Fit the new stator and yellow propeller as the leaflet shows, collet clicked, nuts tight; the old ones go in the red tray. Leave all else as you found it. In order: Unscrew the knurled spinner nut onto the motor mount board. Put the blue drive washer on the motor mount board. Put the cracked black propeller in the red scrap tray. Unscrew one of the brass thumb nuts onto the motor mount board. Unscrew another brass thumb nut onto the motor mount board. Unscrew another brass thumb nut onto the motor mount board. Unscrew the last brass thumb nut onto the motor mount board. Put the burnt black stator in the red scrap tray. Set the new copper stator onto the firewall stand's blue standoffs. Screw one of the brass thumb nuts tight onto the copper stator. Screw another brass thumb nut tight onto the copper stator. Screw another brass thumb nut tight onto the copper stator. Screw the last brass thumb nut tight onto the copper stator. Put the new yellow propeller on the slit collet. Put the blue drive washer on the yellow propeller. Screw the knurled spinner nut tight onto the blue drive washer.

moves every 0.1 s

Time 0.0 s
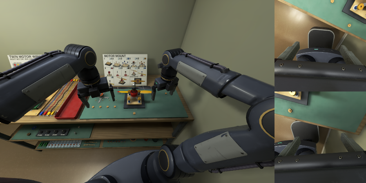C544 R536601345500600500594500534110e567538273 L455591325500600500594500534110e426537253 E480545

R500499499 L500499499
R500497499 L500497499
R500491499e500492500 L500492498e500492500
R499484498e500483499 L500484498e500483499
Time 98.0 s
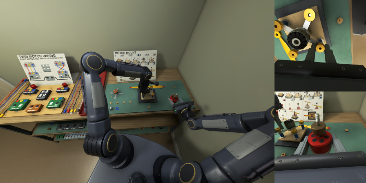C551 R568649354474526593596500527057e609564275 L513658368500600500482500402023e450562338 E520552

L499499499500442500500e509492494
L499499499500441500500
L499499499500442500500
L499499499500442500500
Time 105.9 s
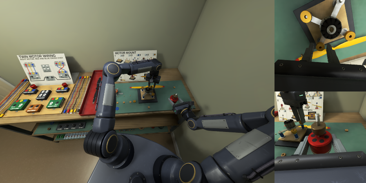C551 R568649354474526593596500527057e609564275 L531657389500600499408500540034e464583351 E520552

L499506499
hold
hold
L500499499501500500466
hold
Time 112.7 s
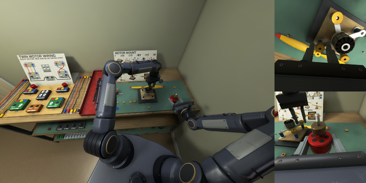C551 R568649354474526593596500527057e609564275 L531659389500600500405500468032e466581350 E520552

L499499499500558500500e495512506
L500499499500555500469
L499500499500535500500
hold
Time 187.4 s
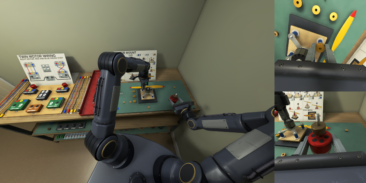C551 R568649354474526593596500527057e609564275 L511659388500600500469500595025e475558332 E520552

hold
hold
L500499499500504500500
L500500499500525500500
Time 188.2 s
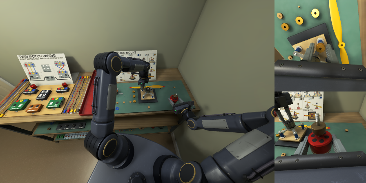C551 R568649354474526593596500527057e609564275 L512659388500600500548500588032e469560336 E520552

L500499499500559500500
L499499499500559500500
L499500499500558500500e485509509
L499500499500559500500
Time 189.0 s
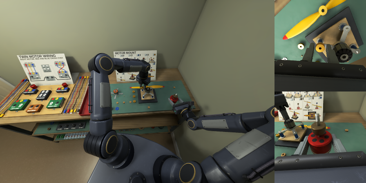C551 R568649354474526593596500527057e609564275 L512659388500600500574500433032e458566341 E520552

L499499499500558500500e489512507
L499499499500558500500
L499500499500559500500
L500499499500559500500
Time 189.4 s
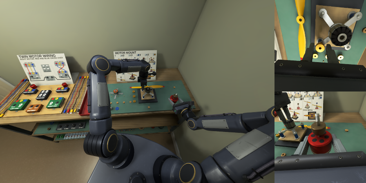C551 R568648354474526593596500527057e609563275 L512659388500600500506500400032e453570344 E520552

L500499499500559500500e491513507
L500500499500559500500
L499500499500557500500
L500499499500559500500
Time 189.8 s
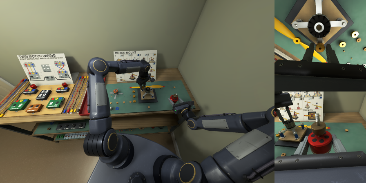C551 R568649354474526593596500527057e609564275 L512659388500600500419500442032e450575346 E520552

L500499499500559500500
L500499499501558499500e492513506
L499500499500554500469
L499500499500534500500
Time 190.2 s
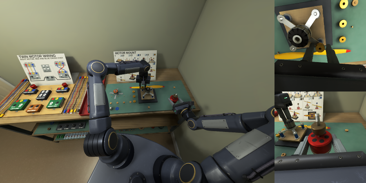C551 R568649354474526593596500527057e609564275 L512659388500600500401500515032e447580349 E520552

hold
hold
L499499499500500500500
L499499499
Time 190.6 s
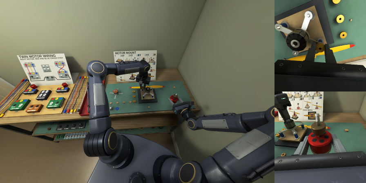C551 R568649354474526593596500527057e609564275 L512659388500600500406500535023e446580349 E520552

L499499499500496500500
L499499499500475500500
L499499499500453500500
L499499499500444500500e507492497
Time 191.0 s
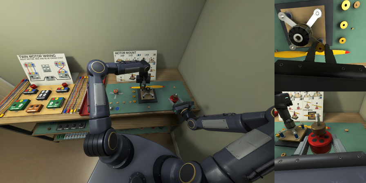C551 R568649354474526593596500527057e609564275 L512659388500600500400500499023e447578348 E520552

L499499499500441500500
L499499499500441500500
L499499499500442500500
L499499499500441500500e508493497
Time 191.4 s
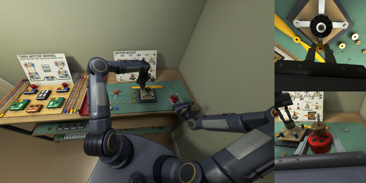C551 R568649354474526593596500527057e609564275 L512659388500600500438500421023e451573346 E520552

L499499499500441500500
L499499499500442500500
L499499499500440500500
L499499499500442500500
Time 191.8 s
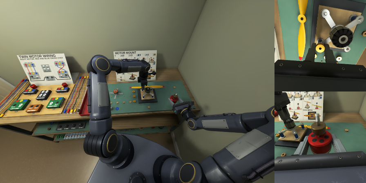C551 R568649354474526593596500527057e609564275 L512659388500600500524500403023e455569343 E520552

L499499499500442500500e509493496
L499499499500442500500
L499499499500441500500
L499499499500442500500
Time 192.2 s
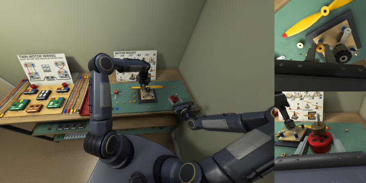C551 R568649354474526593596500527057e609564275 L512659388500600500585500448023e459565341 E520552

L499499499500441500500
L499499499500442500500e511495495
L499499499500441500500
L499499499500441500500
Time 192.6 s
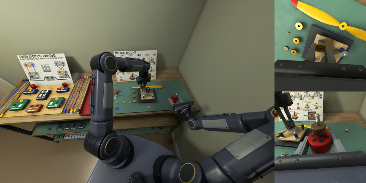C551 R568649354474526593596500527057e609564275 L512659388500600500589500545023e464562338 E520552

L499499499500442500500
L499499499500441500500
L499499499500442500500e513496495
L499499499500442500500
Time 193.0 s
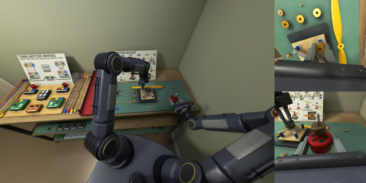C551 R568649354474526593596500527057e609564275 L511659388500600500520500598023e470559335 E520552

L499499499500446500500
L499499499500465500500
L499499499500488500500
hold
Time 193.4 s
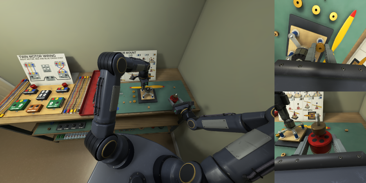C551 R568649354474526593596500527057e609564275 L511659388500600500469500595023e474558333 E520552

hold
L499499499500500500510
L499499499500500500509
hold
hold
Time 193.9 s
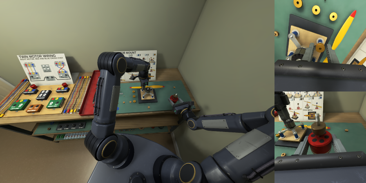C551 R568649354474526593596500527057e609564275 L511659388500600500469500595033e474558333 E520552

L500499499500513500500
L500499499500537500500
L499499499500554500500e485506509
L499500499500558500500
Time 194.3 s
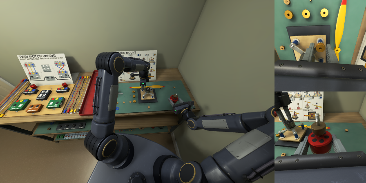C551 R568649354474526593596500527057e609564275 L512659388500600500506500600032e471559335 E520552

L499500499500559500500
L499499499500559500500
L499499499500558500500
L500499499500558500500e486509508
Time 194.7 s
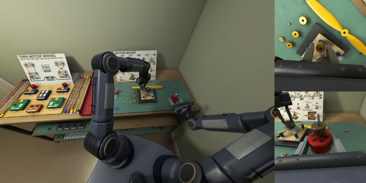C551 R568649354474526593596500527057e609564275 L511659388500600500581500558032e465561337 E520552

L500500499500559500500
L499500499500559500500
L500499499500559500500
L500499499500559500500
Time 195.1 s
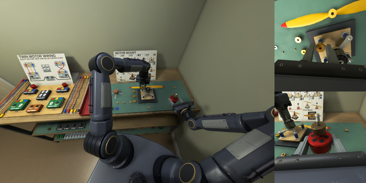C551 R568649354474526593596500527057e609564275 L512659388500600500596500473032e459565340 E520552

L499499499500559500500e488512508
L499500499500558500500
L499500499500559500500
L500499499500559500500
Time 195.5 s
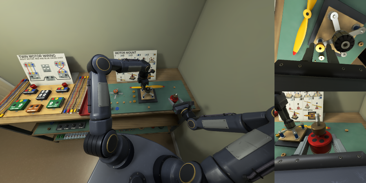C551 R568648354474526593596500527057e609563275 L512659388500600500538500408032e454569343 E520552

L500499499500558500500
L499499499500558500500
L499500499500558500500e491513507
L500500499500560500500
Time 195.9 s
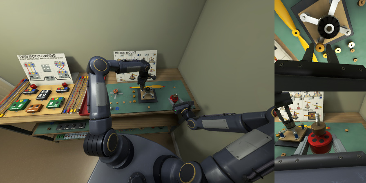C551 R568649354474526593596500527057e609564275 L512659388500600500442500418032e451573346 E520552

L499499499500558500500
L499499499500557500500
L499500499500559500500e493514506
L500499499501559500500
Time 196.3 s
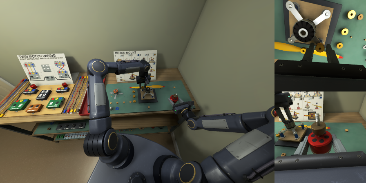C551 R568649354474526593596500527057e609564275 L511659388500600500400500494032e447578348 E520552

L500499499500545500469
L500499499500521500500
hold
hold
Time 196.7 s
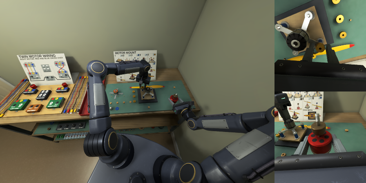C551 R568648354474526593596500527057e609563275 L512658388500600500406500535032e446580348 E520552

hold
hold
hold
hold
L499499499500487500500
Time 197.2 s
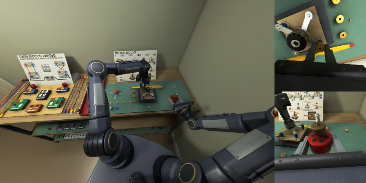C551 R568648354474526593596500527057e609563275 L512658388500600500406500534023e446580348 E520552

L499499499500463500500
L499499499500447500500e505493498
L499499499500442500500
L499499499500440500500
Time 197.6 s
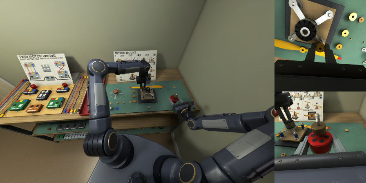C551 R568649354474526593596500527057e609564275 L512659388500600500406500465023e448577347 E520552

L499499499500441500500
L499499499500441500500e507492496
L499499499500442500500
L499499499500441500500
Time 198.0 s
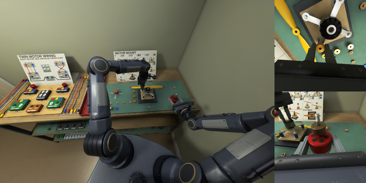C551 R568649354474526593596500527057e609564275 L512659388500600500468500405023e452572345 E520552

L499499499501441500500
L499499499500441500500e509492495
L499499499500441500500
L499499499500441500500
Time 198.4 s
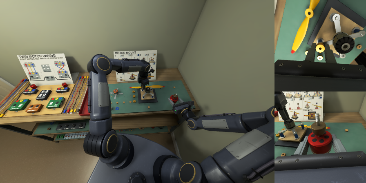C551 R568649354474526593596500527057e609564275 L512658388500600500545500411023e456568342 E520552

L499499499500441500500
L499499498500442500500e510494496
L499499498500441500500
L499499498500442500500
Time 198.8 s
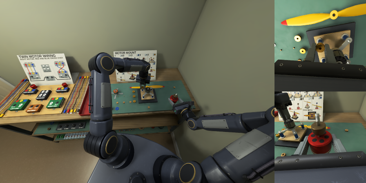C552 R568649354474526593596500527057e609564275 L512658388500600500600500491023e460564339 E520552

L499499498500442500500
L499499498500442500500
L499499498500442500500
L499499498500441500500e512496496
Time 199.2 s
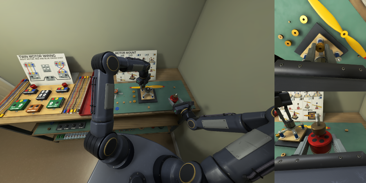C551 R568649354474526593596500527057e609564275 L511658388500600500577500563023e467560336 E520552

L499499498500441500500
L499499499500441500500
L500499499500443500500
L500499499500455500500
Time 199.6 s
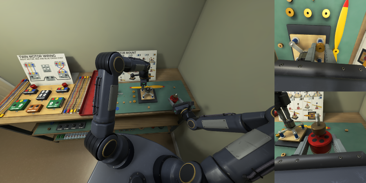C551 R568649354474526593596500527057e609564275 L511659388500600500487500599023e472558333 E520552

L500499499500479500500
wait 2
L499499499500500500510
L499499499500500500508
hold
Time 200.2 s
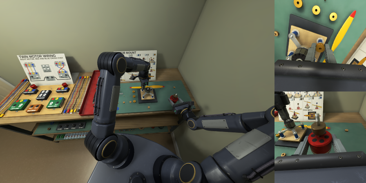C551 R568649354474526593596500527057e609564275 L511659388500600500469500595023e474558333 E520552

hold
hold
hold
L500500499500504500500
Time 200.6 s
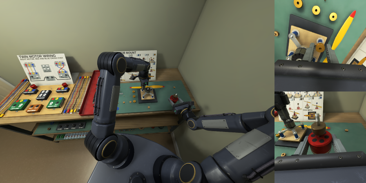C551 R568649354474526593596500527057e609564275 L511658388500600500469500595031e474558333 E520552

L500500499500525500500
L499499499500547500500
L499499499500557500500e483507509
L499499499500558500500
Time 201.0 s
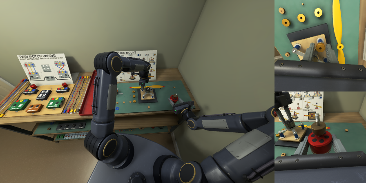C551 R568649354474526593596500527057e609564275 L512658388500600500538500593031e470559335 E520552

L499499499500559500500
L499499499500559500500
L500500499500559500500
L500500499500559500500
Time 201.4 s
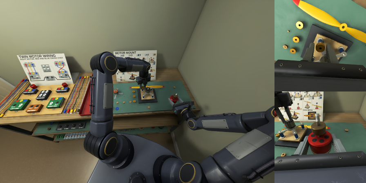C551 R568649354474526593596500527057e609564275 L512658388500600500596500527031e464562338 E520552

L499499499500559500500
L499499499499558500500e487511509
L500500499499558500500
L499500499500559500500
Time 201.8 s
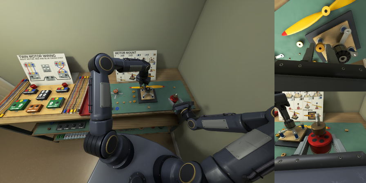C551 R568649354474526593596500527057e609564275 L512659388500600499587500451031e458566341 E520552

L499499499501558500500
L500499499500559500500e489512507
L500499499500558500500
L499500499500558500500
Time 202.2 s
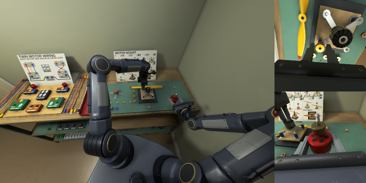C551 R568649354474526593596500527057e609563275 L512658388500600500517500401031e454570344 E520552

L499500499500558500500
L499499499500558500500
L500499499501558500500e492513507
L500499499501558500500
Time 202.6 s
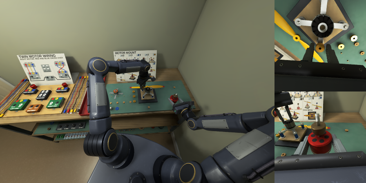C551 R568648354474526593596500527057e609563275 L512658388500600500426500433031e450574346 E520552

L499500499500559500500
L499500499500559500500
L500499499500560500500
L500499499500555500469e495513506
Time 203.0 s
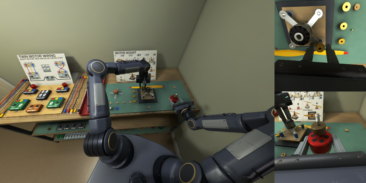C551 R568649354474526593596500527057e609564275 L512658388500600500401500516031e447578348 E520552

L500499499500534500500
hold
hold
L499499499500496500500
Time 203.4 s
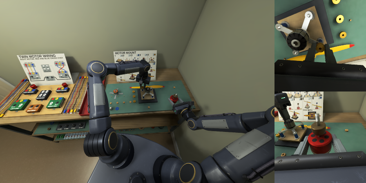C551 R568649354474526593596500527057e609564275 L512658388500600500406500534023e446581349 E520552

L499499499500475500500
L499499499500453500500
L499499499500444500500
L499499499500442500500e506492497
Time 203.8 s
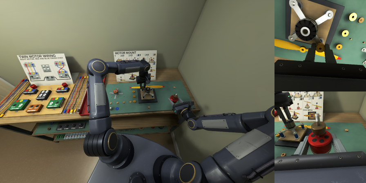C551 R568649354474526593596500527057e609564275 L512658388500600500406500465023e448577347 E520552

L499499499500442500500
L499499499500442500500
L499499499500442500500
L499499499500441500500e508492496
